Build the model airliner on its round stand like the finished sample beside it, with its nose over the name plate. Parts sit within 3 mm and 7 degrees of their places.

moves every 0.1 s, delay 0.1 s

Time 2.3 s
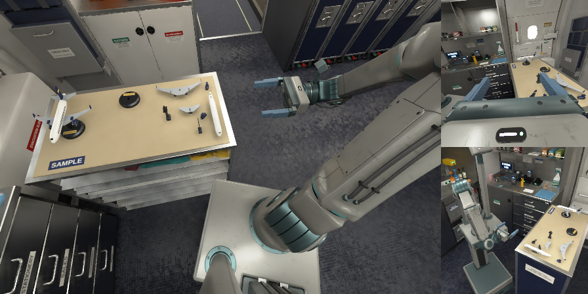C562 R524598342401507492493503600110e574525292

hold
B500500498
B499500492
B499500482
B498500472
R501500500 B497500464
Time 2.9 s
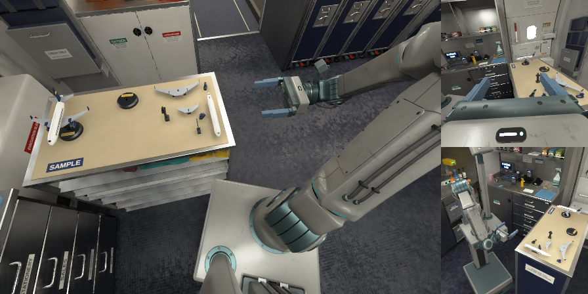C562 R524598342401507492493503600110e575525292

B496500456
B496500449
R501500500 B496500442
B496500437
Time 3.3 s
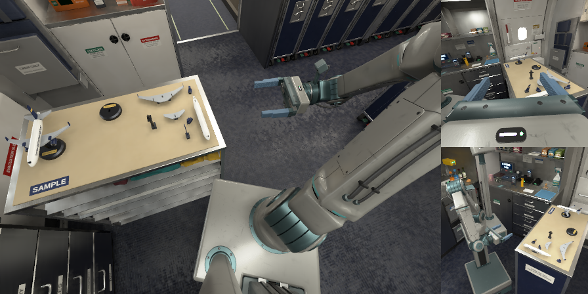C562 R524598342401507492493503600110e575525292

B495500431
B494500426
B494500421
B494501418
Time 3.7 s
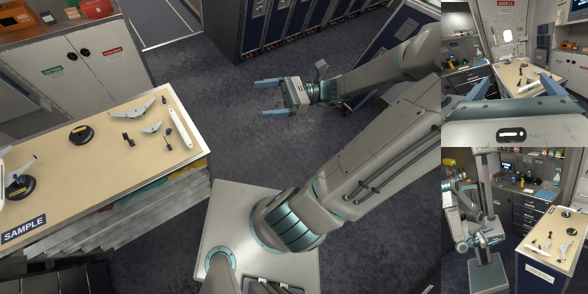C562 R524598342401507492493503600110e575525292

B493501416
B493501415
B493501414
B494501414
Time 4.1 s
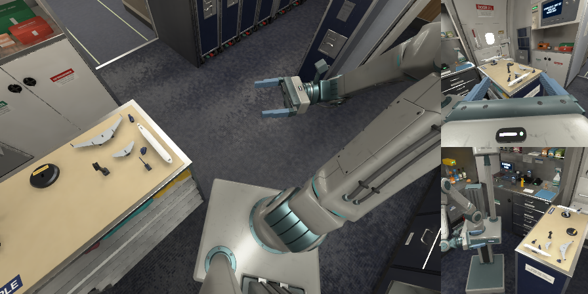C562 R524598342401507492493503600110e575525292

B494501416
B494501419
B494501423
B494501427
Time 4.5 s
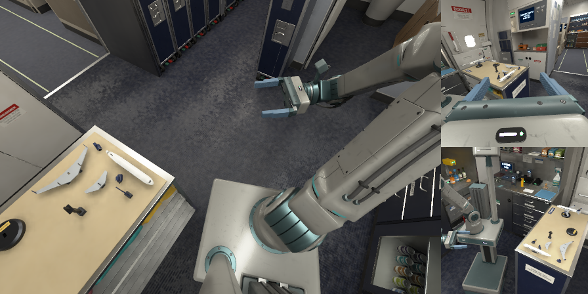C562 R524598342401507492493503600110e575525292

B495500432
B495500438
B496500444
B496500451
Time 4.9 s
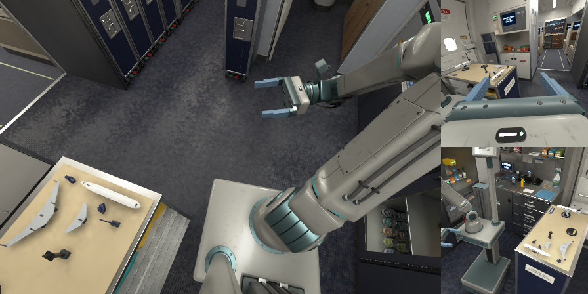C562 R524598342401507492493503600110e575525292

B497500459
B497500467
B498500475
R499500500 B499500484
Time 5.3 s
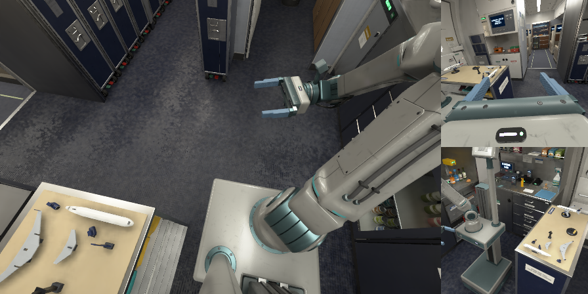C562 R524598342401507492493503600110e575525292

B500500493
B496500499
B488500500
B477500501
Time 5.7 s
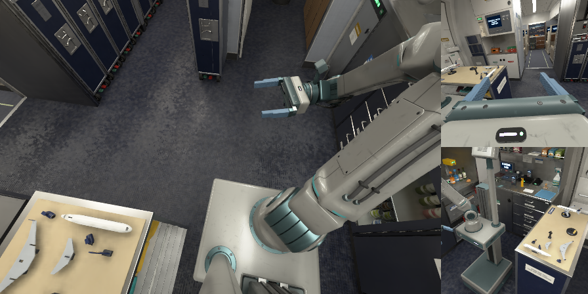C562 R524598342401507492493504600110e574525292

B467500501
B457500501
B449500501
B442500500
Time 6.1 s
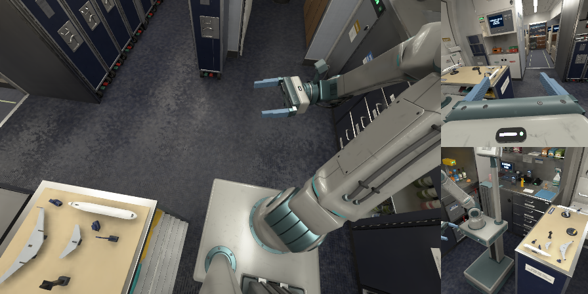C562 R524598342401507492493504600110e574525292

B437500500
B433500500
B431500500
B431500500
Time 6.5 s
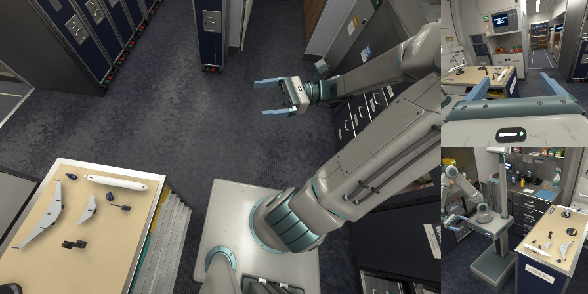C562 R524598342401507492493504600110e575525292

B432500500
B435500500
B439500500
B445500500
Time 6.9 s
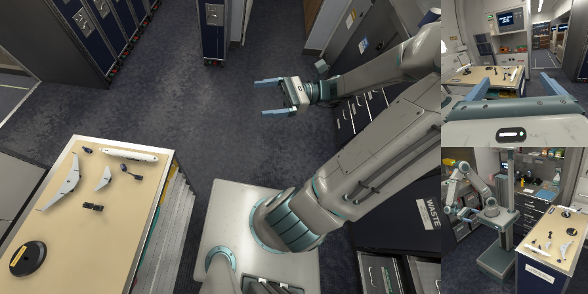C562 R524598342401507492493503600110e575525293

R500500501 B453500500
B462500500
B471500500
B480500500
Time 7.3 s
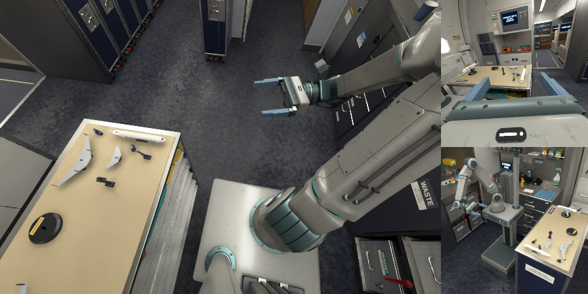C562 R524598342401507493493503600110e575525293

B491500500
B498500503
B501500508
B501500516
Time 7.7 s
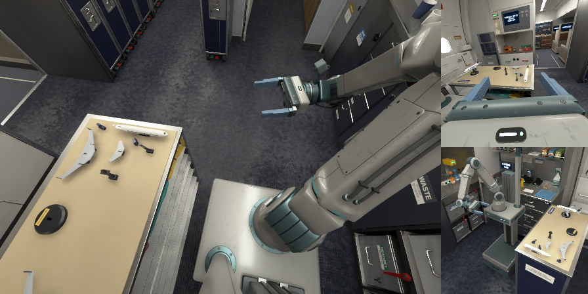C562 R524598342401507493493503600110e574525292

B501500523
R499500500 B501500530
B502500536
B502500543
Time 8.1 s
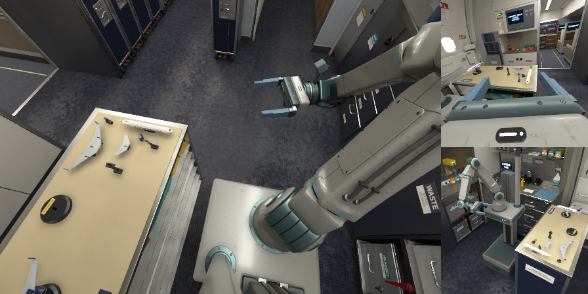C562 R524598342401507493493503600110e574525292

B503500549
B503500555
B503500560
B503500565
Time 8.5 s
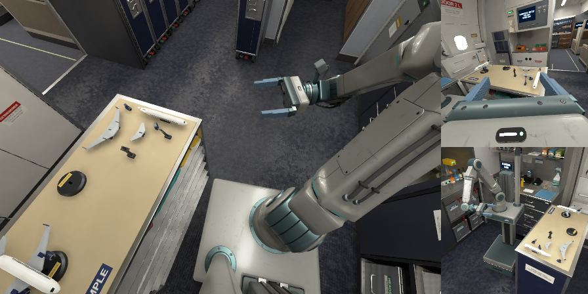C562 R524598342401507492493503600110e574525292

R499500499 B504500569
B504500573
B504500577
B504500581
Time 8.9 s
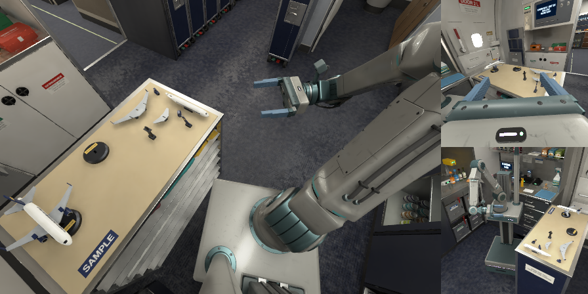C562 R524598342401507492493503600110e574525292

B504500584
B504500586
B505500587
B505500587
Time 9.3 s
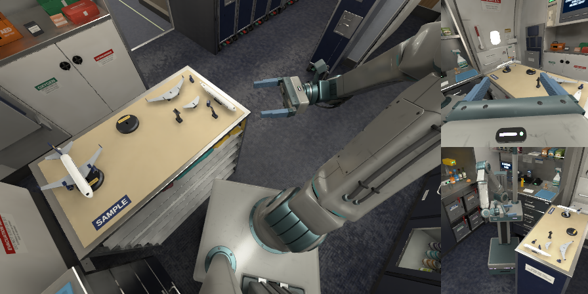C562 R524598342401507492493503600110e574525292

B505500588
B504500588
B504500587
B504501585
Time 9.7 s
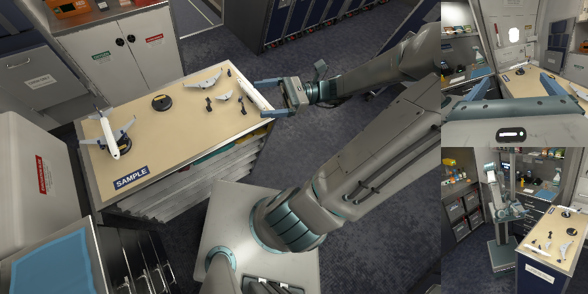C562 R524598342401507492493503600110e574525292

B505500583
B505500581
B504500578
B504500574
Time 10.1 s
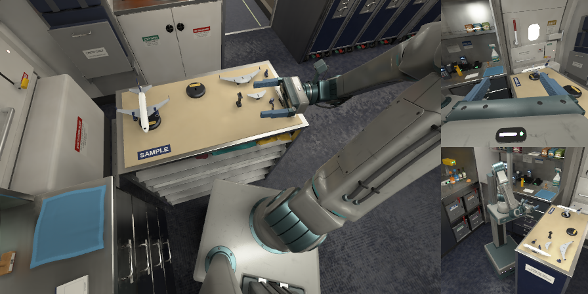C562 R524598342401507492493503600110e574525292

B504500569
B504500564
B503500559
B503500553
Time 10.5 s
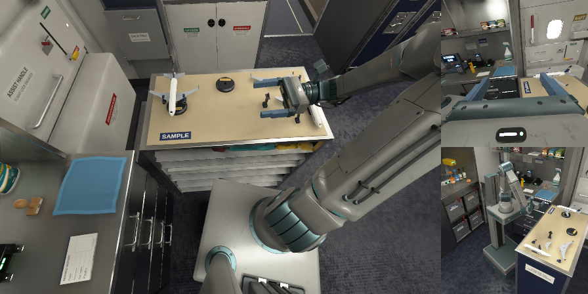C562 R524598342401507492493504600110e574525292

B502500547
B502500541
R501500500 B502500535
B502500528
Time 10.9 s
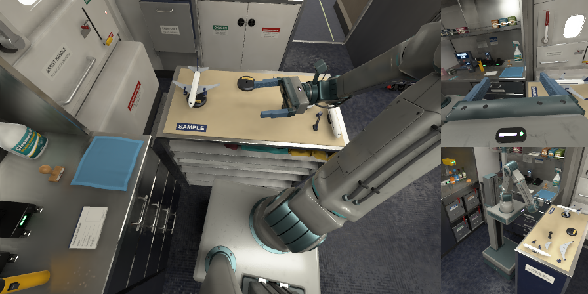C562 R524598342401507492493503600110e574525292

B501500521
B501500514
R501499500 B501500507
B506500502
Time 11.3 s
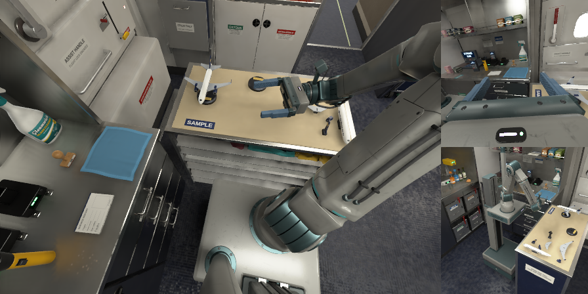C562 R524598342401507492493503600110e574525292

B518500500
R500501501 B534500500
B546500500
B548500500
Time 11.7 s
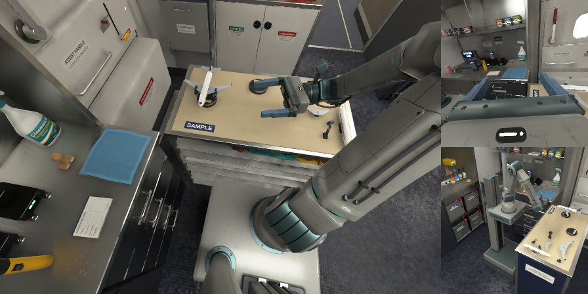C562 R524598342401508493493503600110e575525293

B541500501
B526500501
hold
hold
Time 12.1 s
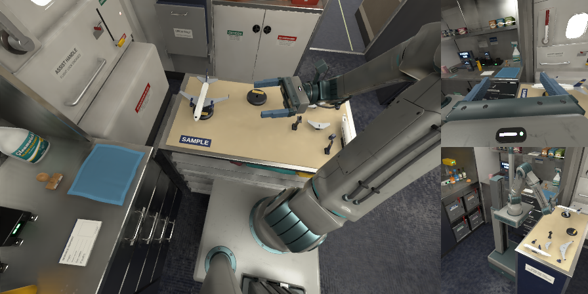C563 R524598342401507492493504600110e574525292

hold
hold
hold
hold
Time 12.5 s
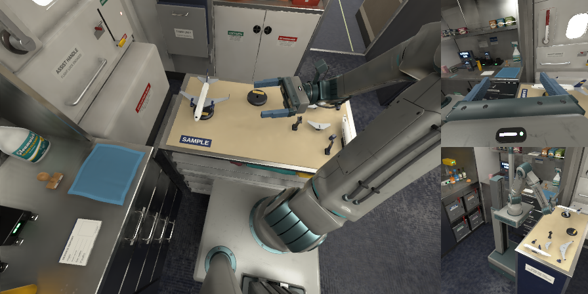C562 R524598342401507492493503600110e574525292

R503501501500503498500 B500500500
R507503504500508495460
R514506506500514491460
R520510509499520488460
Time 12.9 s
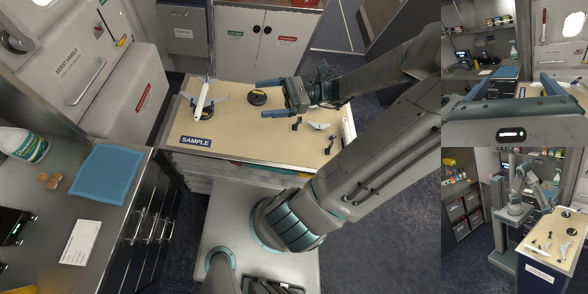C562 R526599342401511498498504600102e573524290

R526515512497525485469
R530518513496529483500
R532520513494530482500
R533521513492530483500
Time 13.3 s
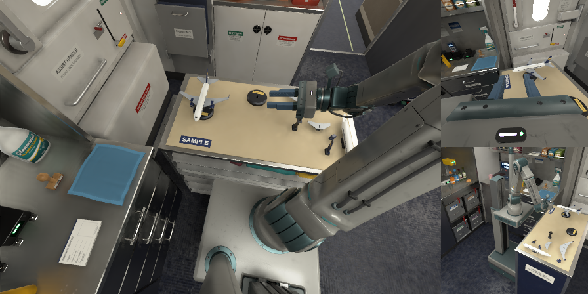C562 R536605347410531531533504594041e565518280

R534522513490530484500
R535523511489530485500
R535524509487530486500
R535524508485530488500
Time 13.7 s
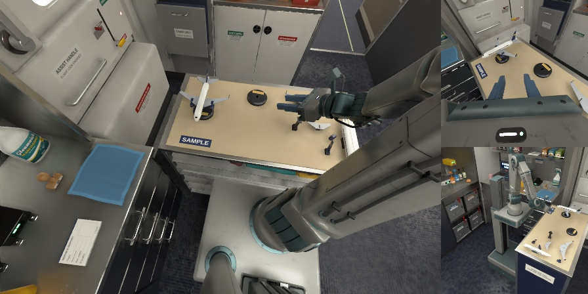C562 R551614353440555558571503570041e554514272

R535524508484530490500
R534525506484530491500
R532525505483529493500
R530525504483527496500
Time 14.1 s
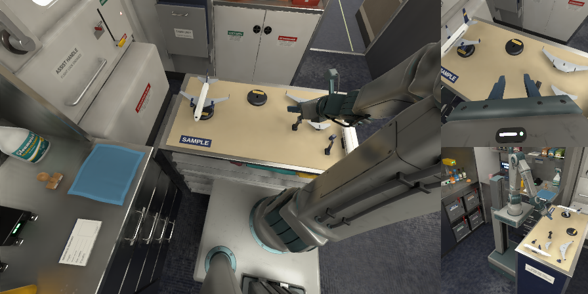C562 R566624356477575562595502532041e550513270

R527523504485524497500
R523520503487521498500
R518517502490517499500
R512513501493513499500
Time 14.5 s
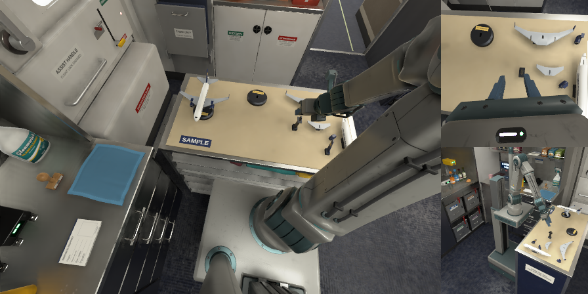C562 R577634357501588548600501497041e553515278

R508509500496508500500
R504504499498504500500
hold
R500500500
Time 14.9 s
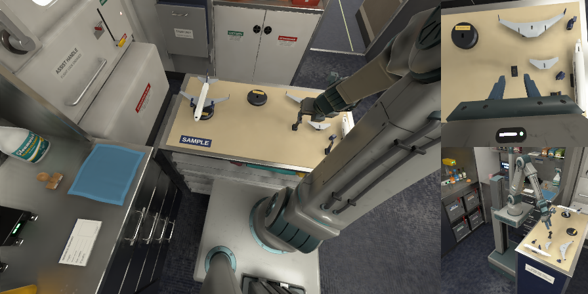C562 R581638357507591541599500484041e554516283

hold
hold
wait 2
R500504502
R500509504
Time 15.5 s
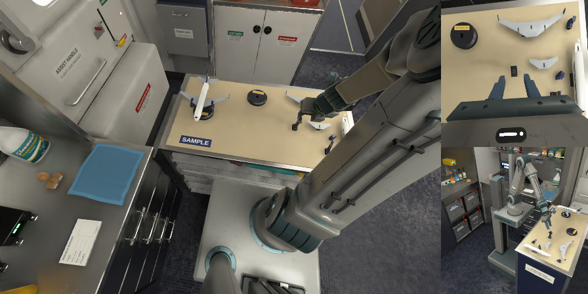C562 R581638358507591541599500483041e554516283

R500516506500501500500
R500519508
R501519508
R501517507
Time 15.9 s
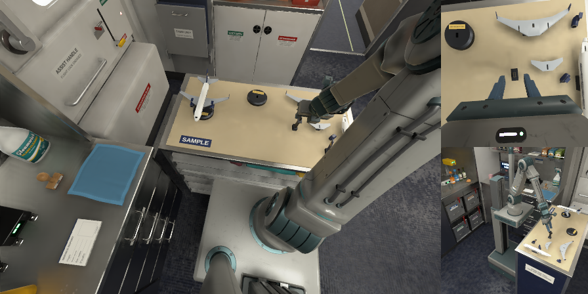C562 R581645360507591541598500483041e558519289

R501513505
R500508503
hold
R500501500
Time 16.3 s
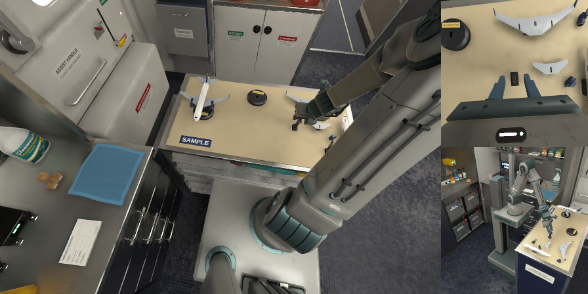C562 R581650362507591541598500483041e563522294

R500500500
R500500500500500501460
hold
R500500500500500500500
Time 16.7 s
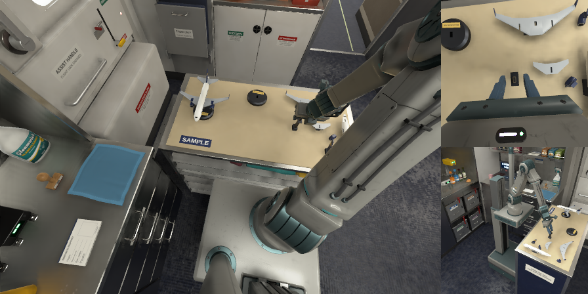C562 R581650362507591541598501483023e564522294

hold
hold
hold
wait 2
R500497500
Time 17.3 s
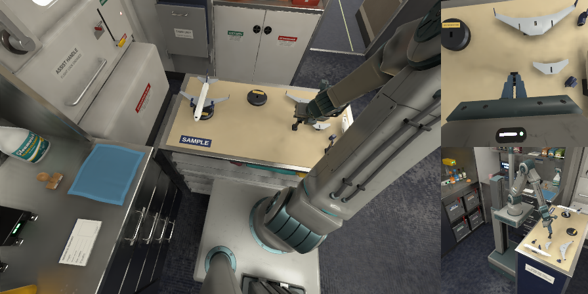C562 R581650362507591541598500483005e564522294

R500494500
R500488500
R500484501500499500500
R497481503500494500500
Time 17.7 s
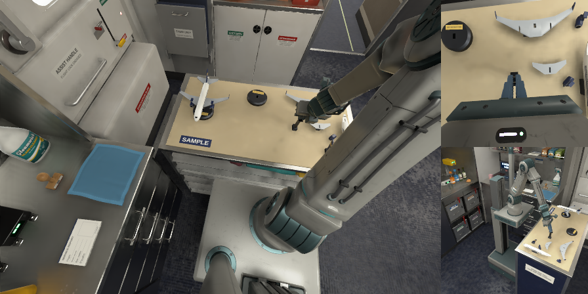C562 R581646362507591541599501483005e561521292

R494482507500488500500
R489485512500479500500
R485489516500471500500
R483493518500467500500
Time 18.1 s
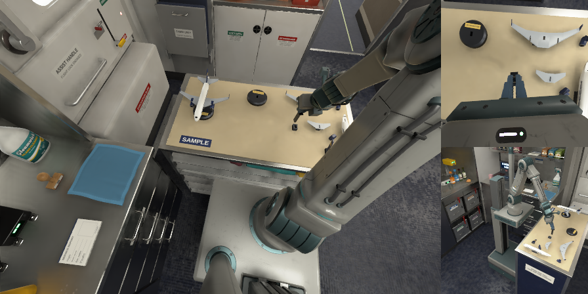C562 R578639366498591541600500506005e558519289

R482495519500464500500
R481497519500463501500
R481498519500463501500
R481498518501464500500
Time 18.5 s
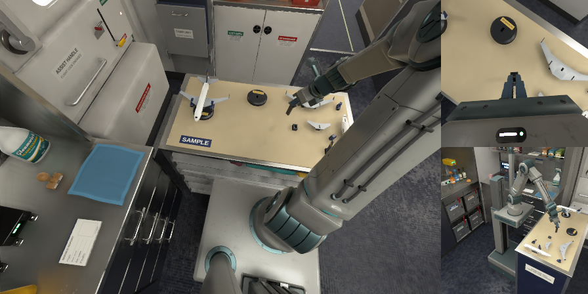C562 R570637374477591534583500556005e564522293

R482498518501464500500
R482499517500464500500
R483500517500463500500
R483500517500463500500
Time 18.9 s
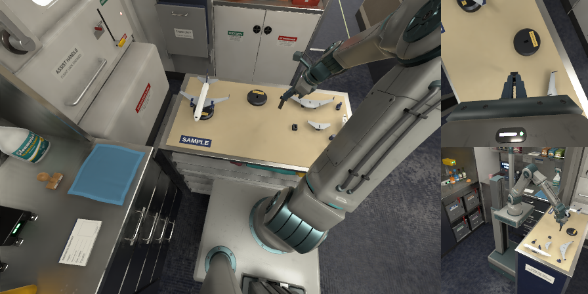C562 R562637381463591518543499590005e569528302

R484500517500464501500
R484500517500464500500
R485501517500464500500
R485501517500464500500
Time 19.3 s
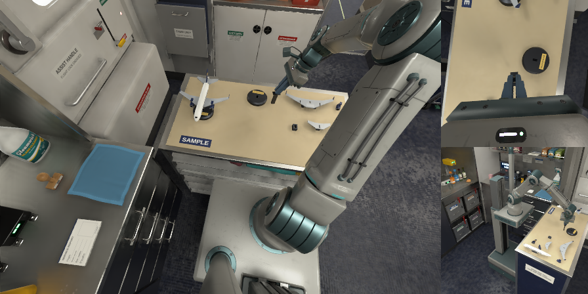C562 R555637389460591496490499599005e572537314

R486502517500464500500
R486502517500463500500
R486503518500463500500
R487504518500464500500
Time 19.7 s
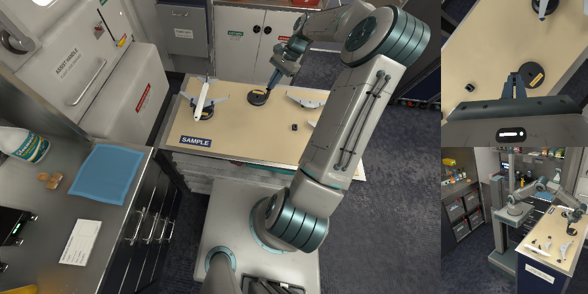C562 R549637396468591476439499580005e570548327

R487504518500465500500
R489505516500468500500
R490506514500472500500
R493505510500480500500
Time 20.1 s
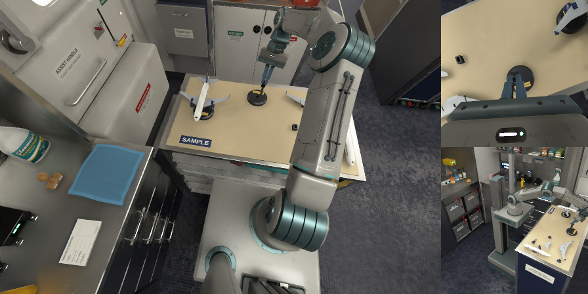C562 R544640403483592463409500541005e563561339

R496503506500489500500
R499501502500495500500
hold
R500500500501499500500
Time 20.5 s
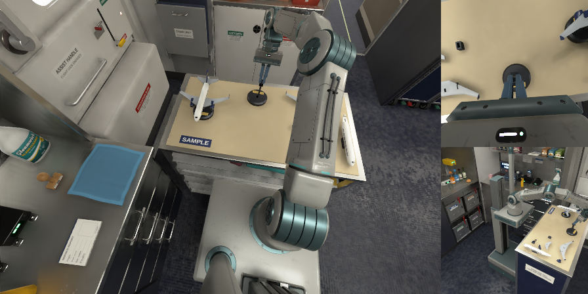C562 R542641405489592461404500526005e559566343

hold
R500499500
hold
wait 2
R499502500
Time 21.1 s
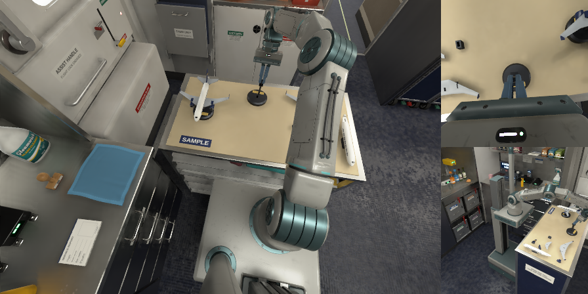C562 R542641405489592462403499526005e559566343

R499505500
R498508499
R499509499
R499509499
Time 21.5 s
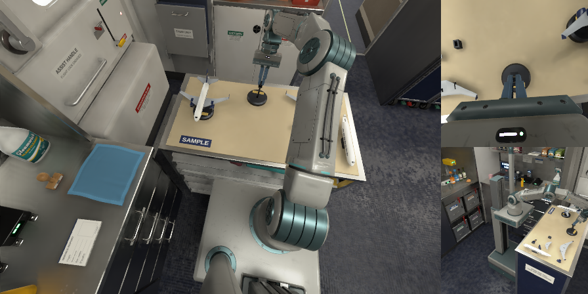C562 R542643405489592462403500526005e559567343

R500509500
R500508500
R500508500
R500506500
